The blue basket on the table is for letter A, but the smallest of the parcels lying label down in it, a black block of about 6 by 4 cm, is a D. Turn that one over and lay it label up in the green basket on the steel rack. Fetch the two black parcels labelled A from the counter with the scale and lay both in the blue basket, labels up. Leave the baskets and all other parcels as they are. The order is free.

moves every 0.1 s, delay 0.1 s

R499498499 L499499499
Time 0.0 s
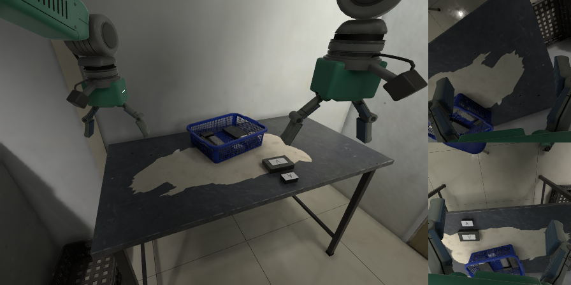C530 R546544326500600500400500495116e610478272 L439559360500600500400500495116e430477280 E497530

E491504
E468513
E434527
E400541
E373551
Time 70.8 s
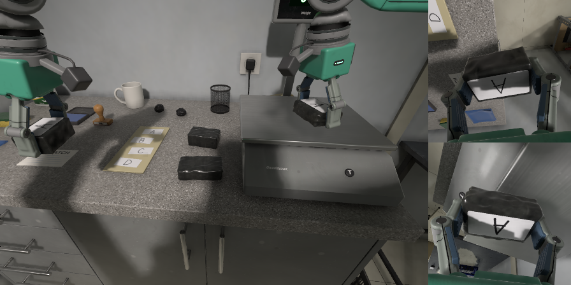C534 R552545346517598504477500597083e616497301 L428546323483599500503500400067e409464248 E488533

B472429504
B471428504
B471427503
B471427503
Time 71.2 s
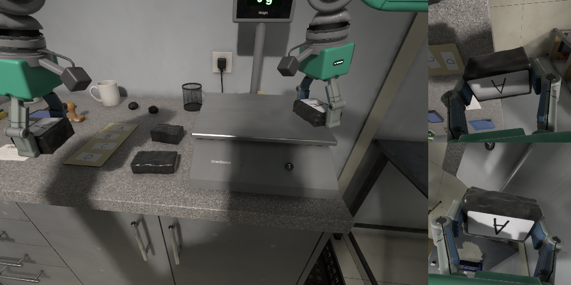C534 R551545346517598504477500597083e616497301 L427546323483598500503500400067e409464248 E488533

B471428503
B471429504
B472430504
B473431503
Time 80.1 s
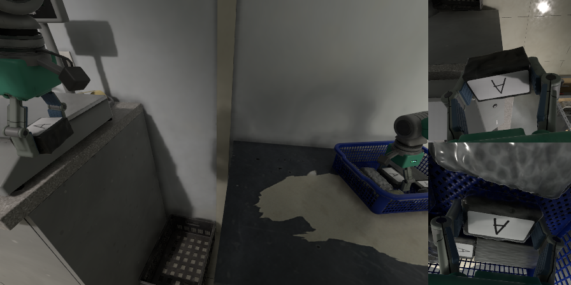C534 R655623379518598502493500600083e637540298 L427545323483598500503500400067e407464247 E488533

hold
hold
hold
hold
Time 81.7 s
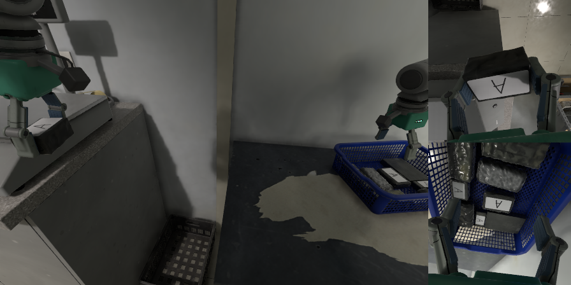C534 R629585374518598502492499600092e641526291 L427545323482598500503500400067e407464247 E488533

R437476487e488487511
R437477487e486488513
R437477487
R437476487
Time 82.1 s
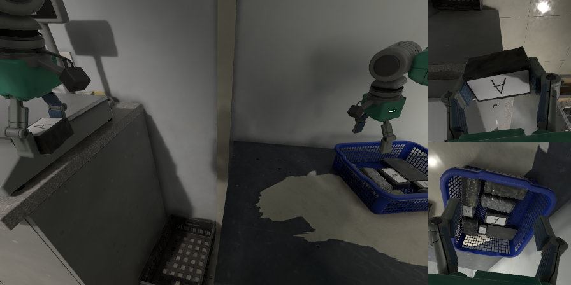C534 R604576369518598502493499600092e636520294 L427545323482598500503500400067e408464247 E488533

R441477488
R448480489e479486515
R459484491
R471489493
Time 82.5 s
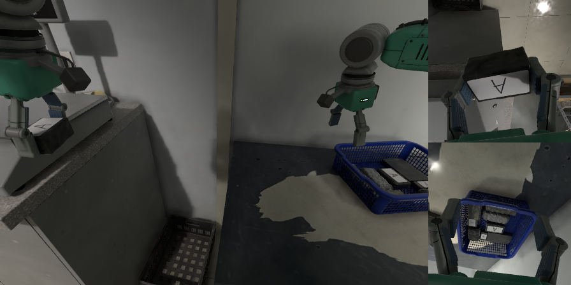C534 R583568365518598502493500600092e628513300 L427546323483598500503500400067e408464247 E488533

R483493496
R492496497
hold
hold
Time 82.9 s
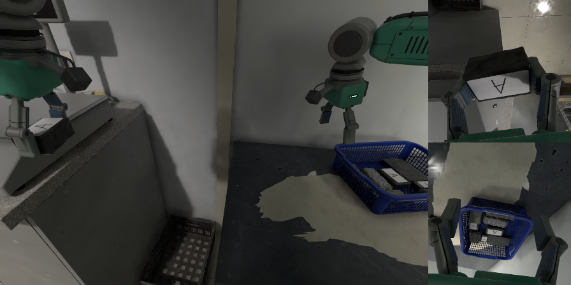C534 R578566364518598501493500600092e626511301 L427546323483598500503500400067e408464248 E488533

hold
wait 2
R500499499
hold
hold
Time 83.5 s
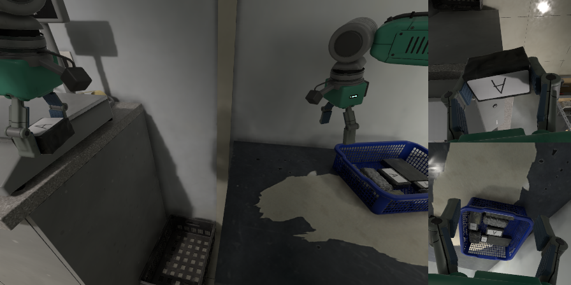C534 R579567365518598501493500600092e626511301 L427546323483598500503500400067e408464247 E488533

R499498499
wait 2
B500499495
B499499487
B497500478
B496500469
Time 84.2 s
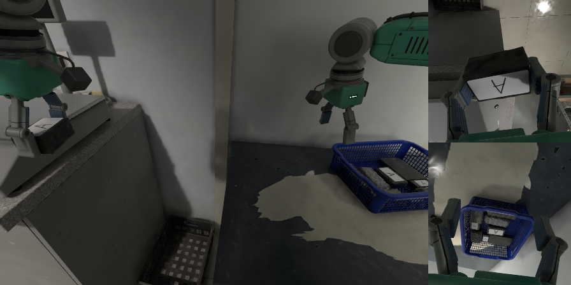C534 R579567365518598501493500600092e627511299 L428546323483598500503500400067e409464248 E488533

B496500460
B495500452
B494501444
B493500437
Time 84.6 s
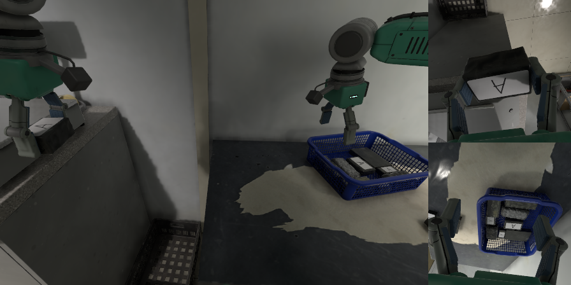C534 R579567365518598501493500600092e628511298 L428546323483598500503500400067e409464249 E488533

B493500431
B493500425
B492501421
B491501418
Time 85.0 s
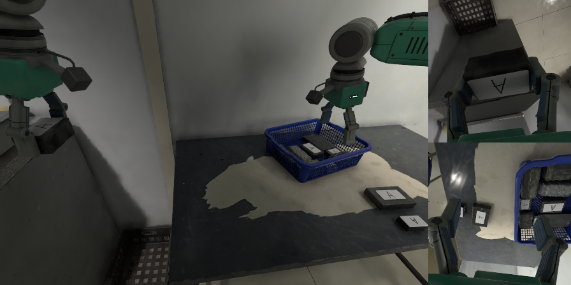C534 R579567365517598501493500600092e629511297 L428545323482598500503500400067e409464250 E488533

B491501415
B491501413
B491501414
B491500415
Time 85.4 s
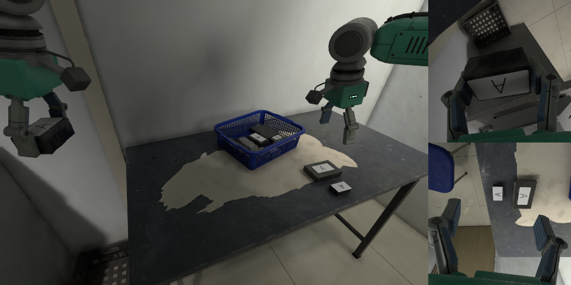C534 R578567365517598501493500600092e629511296 L427545323482598500503500400067e409464250 E488533

B492500416
B492500419
B492501423
B492501428
